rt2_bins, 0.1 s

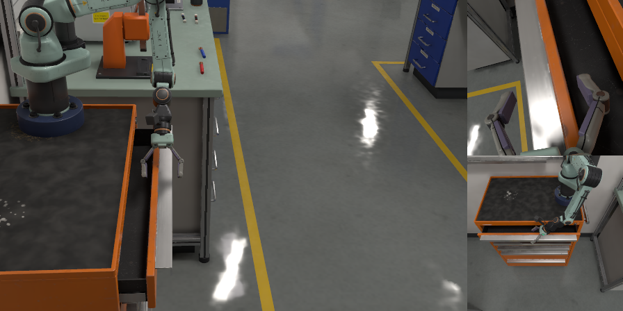R 369 55 934, 52 -52 -68, -71 -71 0, 74. Camera 1186 -715 1690, -52 67 -53, 77 64 5

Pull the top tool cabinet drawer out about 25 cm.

0 129 127 126 128 128 128 50
